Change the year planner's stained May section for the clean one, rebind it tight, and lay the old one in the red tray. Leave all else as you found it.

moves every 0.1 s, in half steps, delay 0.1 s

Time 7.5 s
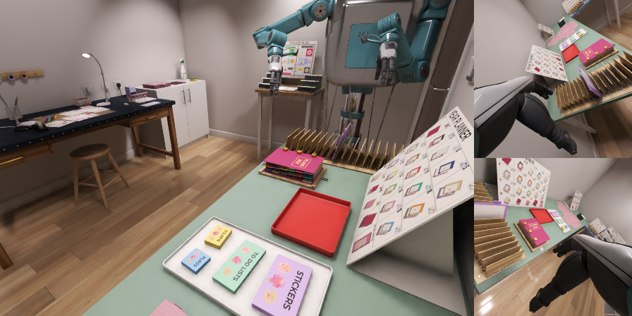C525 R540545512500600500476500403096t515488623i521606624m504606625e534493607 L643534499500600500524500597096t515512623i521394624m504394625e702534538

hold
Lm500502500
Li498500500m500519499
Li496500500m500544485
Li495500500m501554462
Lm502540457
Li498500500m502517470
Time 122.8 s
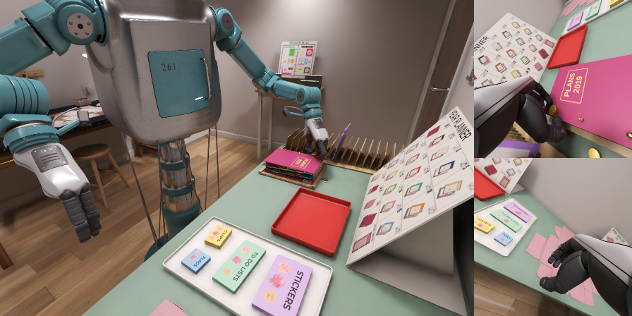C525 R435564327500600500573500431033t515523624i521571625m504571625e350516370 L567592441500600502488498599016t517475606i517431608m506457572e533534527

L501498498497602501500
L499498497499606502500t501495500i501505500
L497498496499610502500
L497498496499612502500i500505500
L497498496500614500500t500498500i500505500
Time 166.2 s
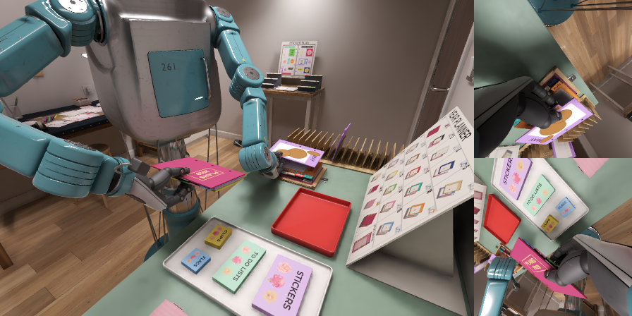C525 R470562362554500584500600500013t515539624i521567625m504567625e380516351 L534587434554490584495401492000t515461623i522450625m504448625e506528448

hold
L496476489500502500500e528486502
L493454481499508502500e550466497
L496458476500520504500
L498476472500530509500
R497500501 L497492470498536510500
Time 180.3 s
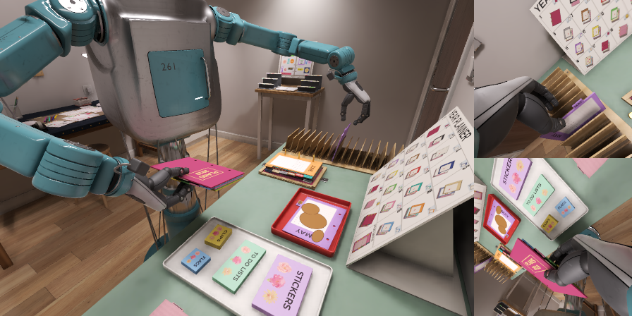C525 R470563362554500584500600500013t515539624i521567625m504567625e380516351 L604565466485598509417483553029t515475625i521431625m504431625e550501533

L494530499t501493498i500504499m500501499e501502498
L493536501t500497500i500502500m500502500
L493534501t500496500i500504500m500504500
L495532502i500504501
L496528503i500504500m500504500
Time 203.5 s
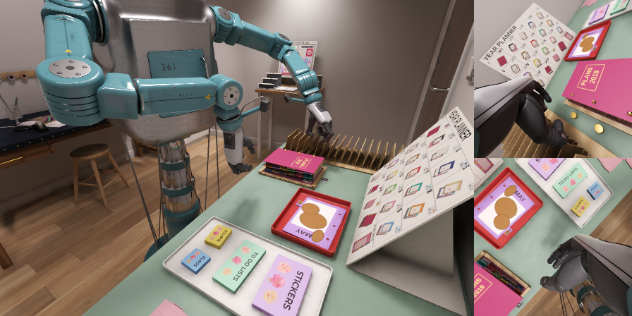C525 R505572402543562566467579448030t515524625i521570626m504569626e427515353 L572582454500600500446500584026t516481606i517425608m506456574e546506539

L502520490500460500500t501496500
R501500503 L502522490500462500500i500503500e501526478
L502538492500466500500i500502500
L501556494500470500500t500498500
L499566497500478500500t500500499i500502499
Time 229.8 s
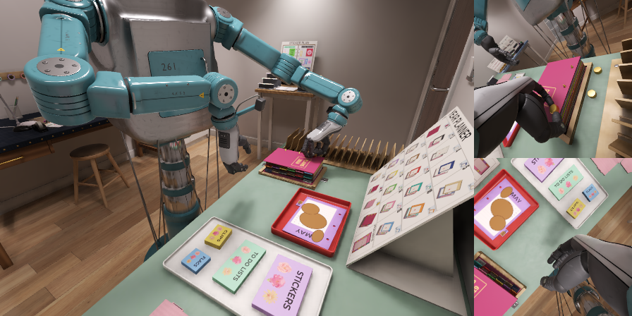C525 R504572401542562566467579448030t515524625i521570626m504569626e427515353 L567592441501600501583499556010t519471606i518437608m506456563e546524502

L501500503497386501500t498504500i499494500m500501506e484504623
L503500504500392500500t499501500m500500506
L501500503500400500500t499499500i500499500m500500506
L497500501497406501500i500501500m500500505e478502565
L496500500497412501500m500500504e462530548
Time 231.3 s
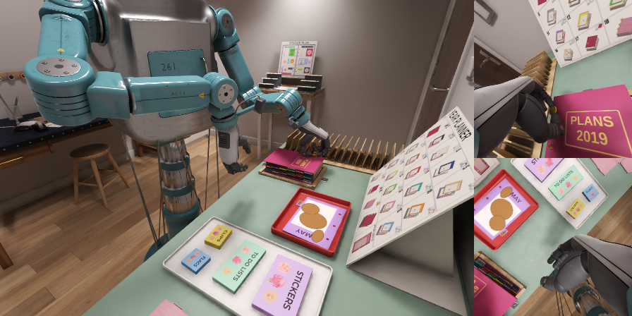C525 R504572401542562566467579448030t515524625i521570626m504569626e427515353 L567592442500600499400500491006t518470606i518440608m506457573e512553507

L500502500502568501500t501492497m500500497e532478568
L502502501502602501500t500492497i501509496m500500497
L501502498500614500500t500492497m500500497
L501502498500614500500m500500497
L501502498500612500500i502510495m500500497
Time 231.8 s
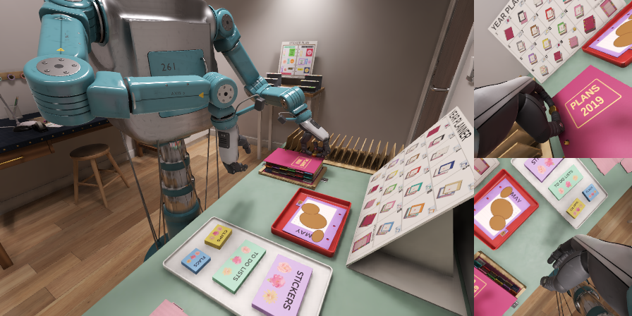C525 R504572402542562566467579448030t515524625i521570626m504569626e427515353 L567592442500600500427500568004t518468606i518440608m506457568e525542527

L501502498499606502500
L501502498499598502500m500500497
L503502499499592502500
L503502499500590500500
L503502499500592500500m500499498
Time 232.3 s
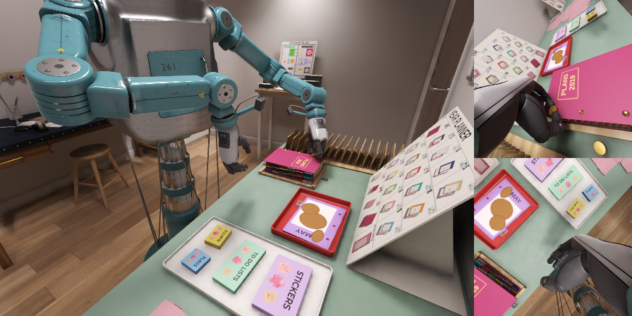C525 R504572401542562566467579448030t515524625i521570626m504569626e427515353 L567592441500600501506499600004t519468606i518440608m506457565e539528527

L502502496500600500500
L502502496499608502500
L500502496499614502500
L500502496500616500500
L499502497500616500500e515464365
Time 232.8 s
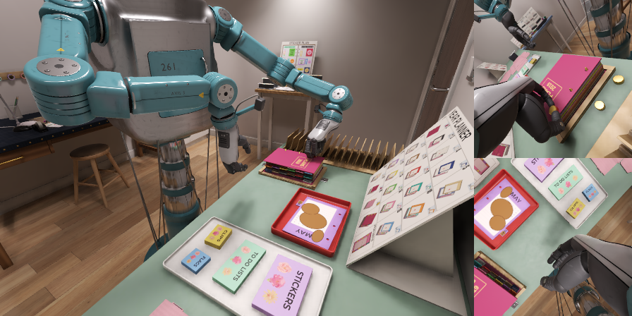C525 R504572402542562566467579448030t515524625i521570626m504569626e427515353 L566592441500600500580500560005t519468606i518440608m506456563e544527508

L499502497500616500500
L499500497500594500500t499496498i501505498
L500500496502548501500t500499500i500501500
L500500496502492501500t500501500i500499500
L500500496500436500500t500502500
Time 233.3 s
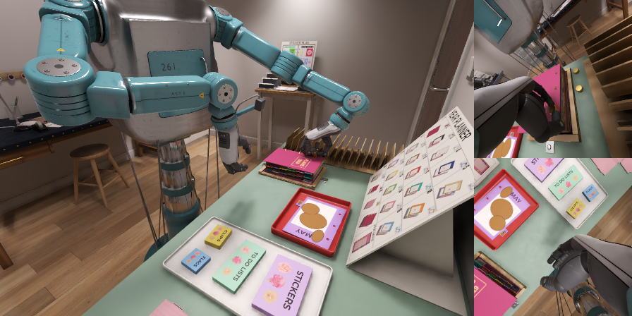C525 R504572401542562566467579448030t515524625i521570626m504569626e427515353 L566592441500600500600500497006t520468606i518439608m506456563e545520482

L501502498500400500500t500503501i500498500
L502500501500388500500t500503501i500498500e500526631
L504498502500386500500t499507501i499492500m500501504
L502498501497386501500t498505500i498492499m500501507
L502500501497390501500t498502499m500501507
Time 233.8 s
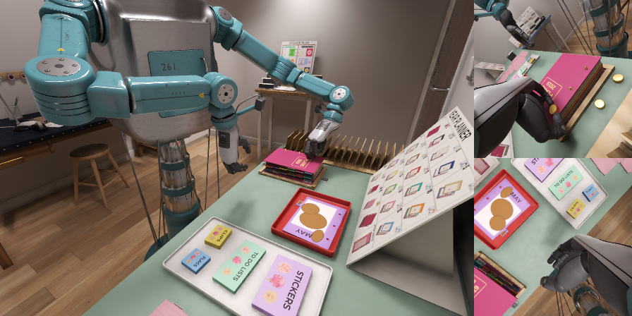C525 R504572401542562566467579448030t515524625i521570626m504569626e427515353 L567592441500600501558499581016t518475607i517432608m506457567e544526513

L501500503497398501500i500499500m500500506
L499500502498404499500m500500504
L497500501498406499500m500499503e462524553
L496498498497406501500i500501500e437560530
L499500502497400501500m500500501e425576509
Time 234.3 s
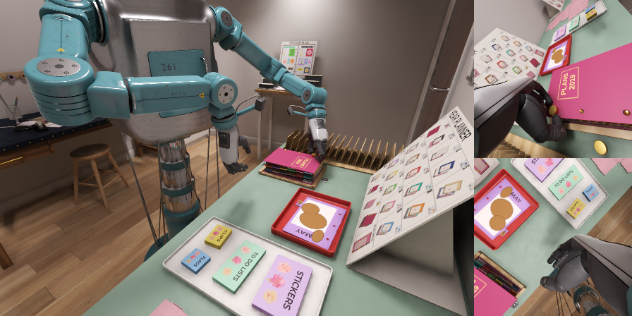C525 R504572401542562566467579448030t515524625i521570626m504569626e427515353 L567592441499600501474499596016t517475606i517431608m506456574e535531530

L503500504500392500500
L503500504501386498500t500495500i500505500
L501500503501384498500
L499502502501384498500i500505500
L497502501503386499500i500505500
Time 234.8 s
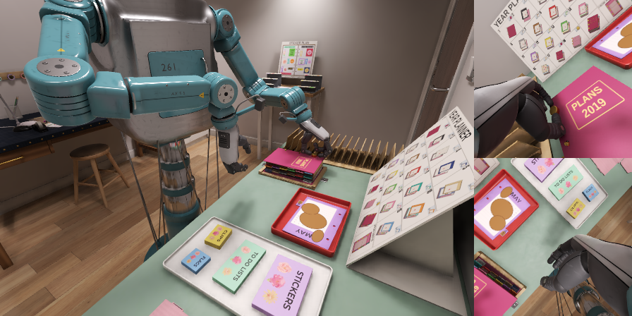C525 R504572401542562566467579448030t515524625i521570626m504569626e427515353 L567592442499600499404500529009t517471606i518436608m506457574e515550517

L496502500503414499500t500503500i501505500
L495502497503458499500i500505500
L498502499t501500500i500501500
Lt501495499i501503498m500500499
Lt501491497i502506496m500500497
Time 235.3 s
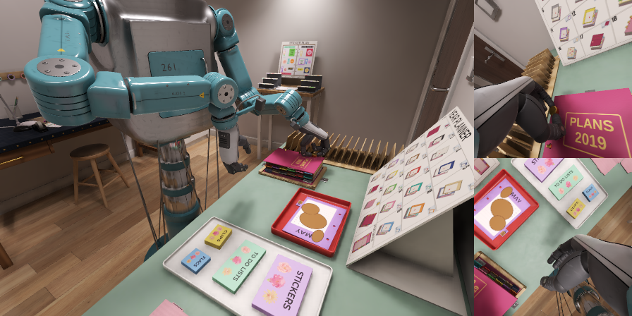C525 R504572401542562566467579448030t515524625i521570626m504569626e427515353 L567592442501600499400500490009t518472606i518440608m506457574e510554506

Lt500491496i501508495m500500497
Lt500493497i501507496m500500497
L498500499t500492497i501509496m500500497
Lm500500497
Lm500500497
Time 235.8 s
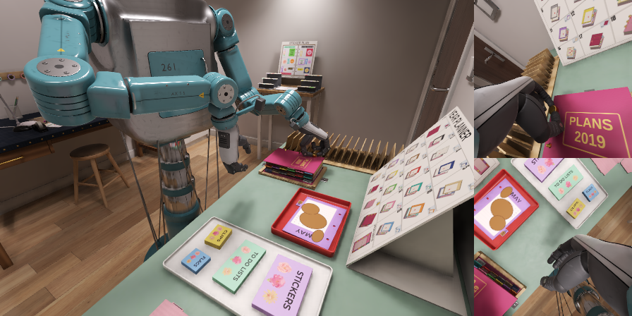C525 R504572401542562566467579448030t515524625i521570626m504569626e427515353 L567592442501600500400501490004t518468606i518440608m506457569e510554505

Li502510495m500500497
hold
L500502500499510502500m500500497
L500502500501552503500
L500502500500592500500e544468594
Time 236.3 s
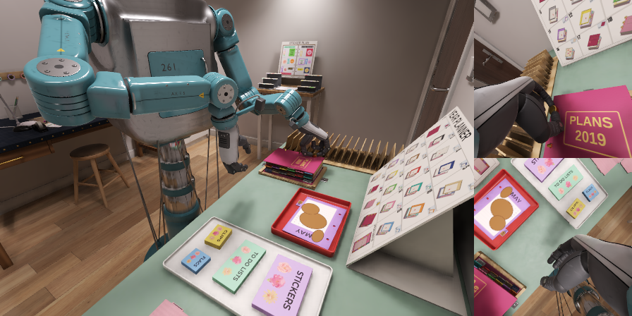C525 R504572401542562566467579448030t515524625i521570626m504569626e427515353 L567592442500600500400500498004t518468606i518440608m506457565e510554506

L500502500500610500500m500499499
L500502500499614502500
L499502497499616502500
L499502497499614502500
L498502499499606502500
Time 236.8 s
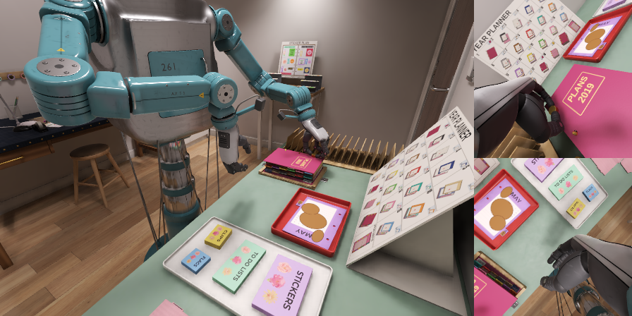C525 R504572402542562566467579448030t515524625i521570626m504569626e427515353 L567592442500600501445500583005t518468606i518440608m506456563e526540528

L501502498499598502500e568434488
L501502498500594500500e557448467
L503502499500594500500
L501502498500598500500
L499502497500606500500
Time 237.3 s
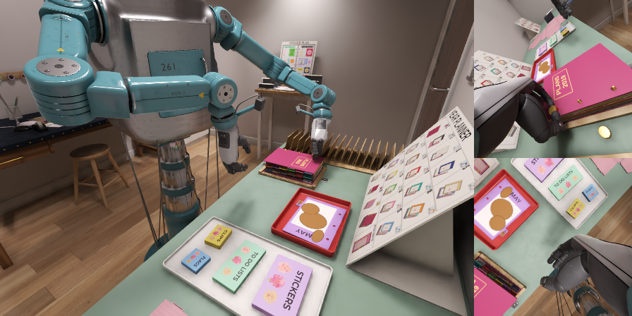C525 R504572401542562566467579448030t515524625i521570626m504569626e427515353 L567592441500600500539500592005t519468606i518440607m506456563e543526520

L499502497500612500500
L497502496502614501500
L497502496502616501500
L497502496502616501500
L496500498503596499500t500496498i501506497
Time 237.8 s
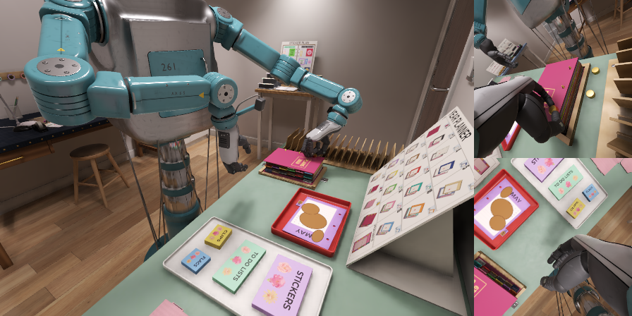C525 R504572402542562566467579448030t515524625i521570626m504569626e427515353 L566592441499600499599501514005t519468606i518440607m506456563e546522488

L497500496503552499500t500499500i500501500
L499500497503498499500t500501500i500499500
L499502497503440499500t499502500i500498500
L500502500500402500500t499503500i500498500e510524611
L502500501500388500500t499503500i500497500
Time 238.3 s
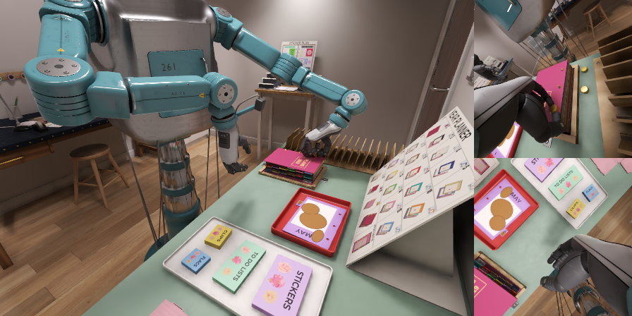C525 R504572401542562566467579448030t515524625i521570626m504569626e427515353 L566593440500600500598500520008t519469606i518438608m506456563e545522486

L501500503500386500500t499506500i499493500m500501503
L501500503499386502500t499504500m500500506
L503500504499388502500m500501507
L503500504500396500500i499498500m500500506
L501500503498402499500m500500505
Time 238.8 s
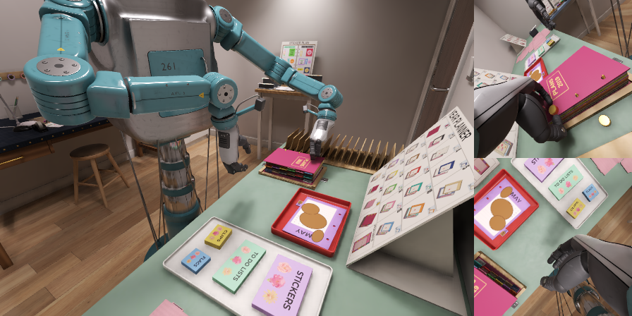C525 R504572401542562566467579448030t515524625i521570626m504569626e427515353 L567593441500600502526498597016t518475606i517431607m506457571e542526522

L498500499498406499500e464522554
L496500498497408501500e439558531
L498500499498402499500t500495500i501504500e424574511
L501500503501392498500
L503500504501386498500i500505500
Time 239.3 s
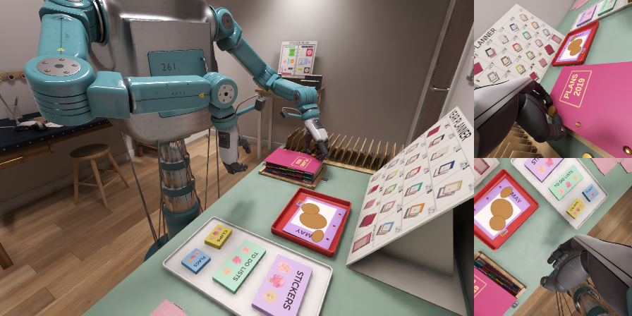C525 R504572401542562566467579448030t515524625i521570626m504569626e427515353 L566593441499600500441499581012t518472606i518434607m506456574e527539529

L503500504501384498500i500504500
L501500503501384498500t500499500i500504500
L499500502503384499500t500498500i501505500
L497500501503410499500t500503500i501505500
L496500500503454499500i501505501
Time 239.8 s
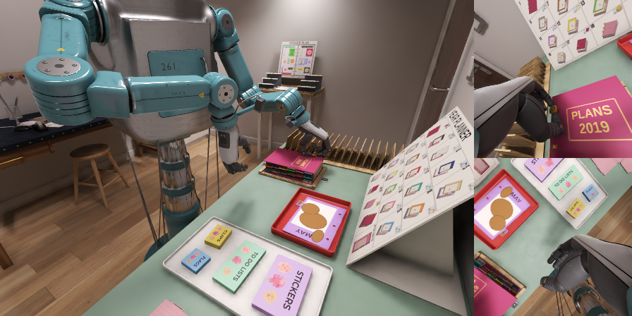C525 R504572401542562566467579448030t515524625i521570626m504569626e427515353 L567592442500600499400500496007t517470607i518440608m506456574e510553508

L497502501503512499500t500497499i500502499
L500504500502568501500t501492497i501505496m500500497
L498504499502602501500t501489496i501507494e553462598
L500502500502614501500i501507496m500500497
L499500497502618501500i501509496m500500497
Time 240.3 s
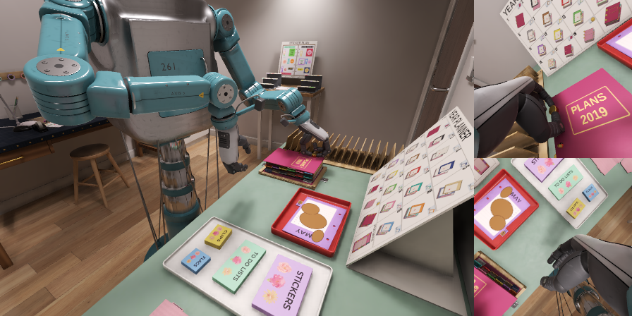C525 R504572402542562566467579448030t515524625i521570626m504569626e427515353 L567592442500600500414500551005t518468606i518440607m507456571e519547522

L499502497500618500500m500500497
L499502497499612502500m500500497
L501502498499602502500m500500497
L501502498499596502500e565438480
L501502498500594500500t500492496i502509496m500500497
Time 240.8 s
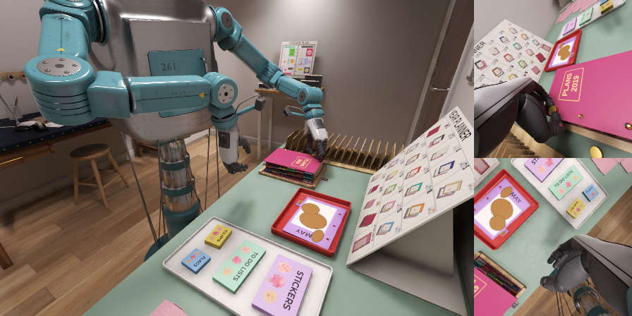C525 R504572402542562566467579448030t515524625i521570626m504569626e427515353 L567592441500600500494500600005t518468606i518440607m507456566e538528528

L503502499500596500500
L501502498500602500500
L499502497500610500500m500499498
L499502497500616500500
L497502496500618500500
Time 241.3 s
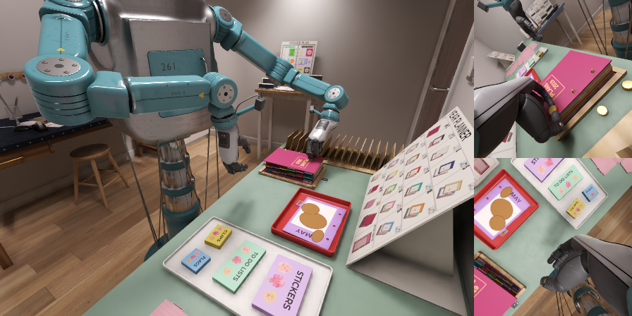C525 R504572402542562566467579448030t515524625i521570626m504569626e427515353 L567592441500600499577500563005t519468606i519440608m507455563e545526506

L497500496502616501500
L496500498502614501500i501508496
L496500498502582501500t499497498i500504498
L498500499502534501500t500501500i501500500
L499500497501474498500i500499500
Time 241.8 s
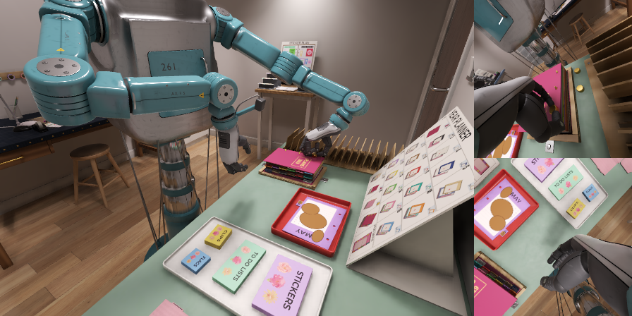C525 R504572401542562566467579448030t515524625i521570626m504569626e427515353 L566592441499600500600501492006t520468606i518439608m507455563e544520480

L500500500501422498500t499502500i500498500e515522591
L502500501500394500500t499503501
L502500501499388502500t499504500i500496500
L502500501499386502500t499506501i499492500m500501505
L502500501499386502500t499503500m500501506e482508622
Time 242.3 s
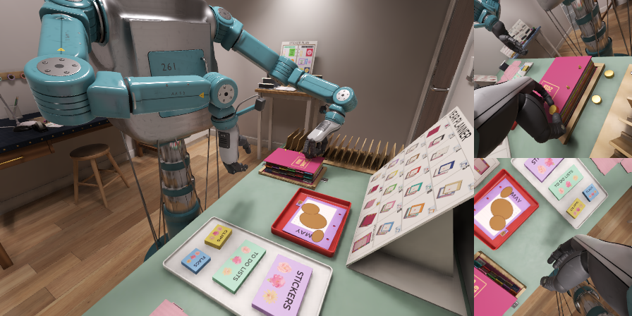C525 R504572401542562566467579448030t515524625i521570626m504569626e427515353 L567593441500600501570499572013t518473607i518435608m507456564e544526509

L503500504498390499500i498495500m500500506
L501500503498396499500m500500506
L499500502497402501500m500500505e461518564
L496500498497406501500m500500504e439552540
L497500501498404499500i500501500e431566520
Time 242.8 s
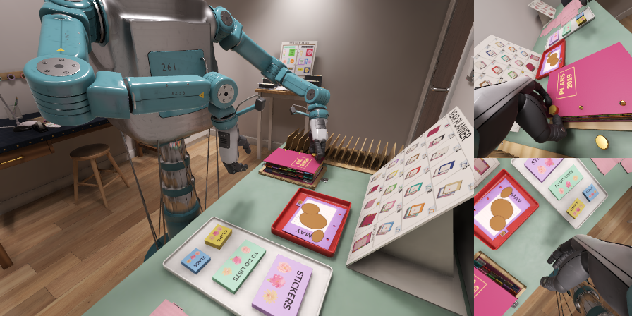C525 R504572401542562566467579448030t515524625i521570626m504569626e427515353 L567593441499600501492499600017t518475607i517430607m507456573e540527527

L501500503501398498500t499500500i500502500
L504500502501390498500t500497500
L504500502501384498500t500495499i500505500
L501500503501384498500
L498502504501384498500t500498500i500505500
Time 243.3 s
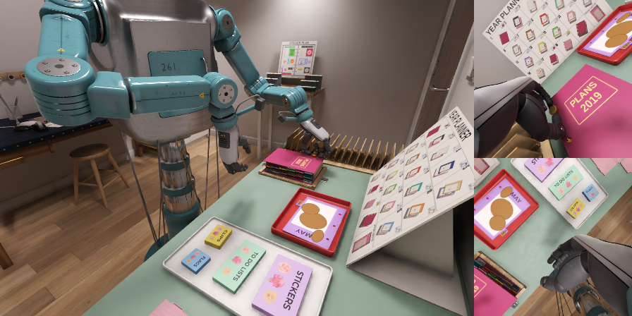C525 R504572401542562566467579448030t515524625i521570626m504569626e427515353 L567592442499600499409499541011t517471606i517434608m507456574e517549520

L497502501503392499500t500499500i501505500
L496500498503432499500t500504500i501505500
L496500498503474499500i501505500
Lt500501500i500501500
Lt500495499i500503498m500500499
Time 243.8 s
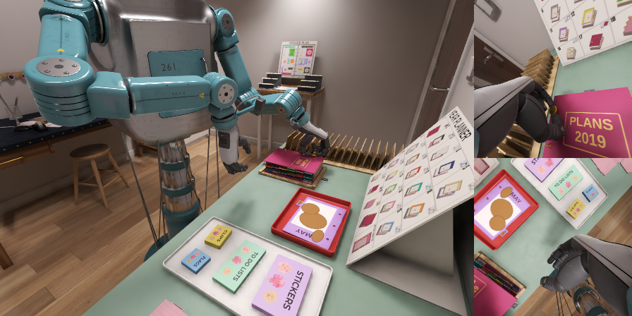C525 R504572401542562566467579448030t515524625i521570626m504569626e427515353 L567592442500600499400500491010t517473606i518440608m507456574e509554506

Lt501491498i501506497m500500497
Lt501491497i501508496
Lt502487494i503513492m500500497
Lt502481490i504519488m500500497
L501500498500528500500i503519487m500500497
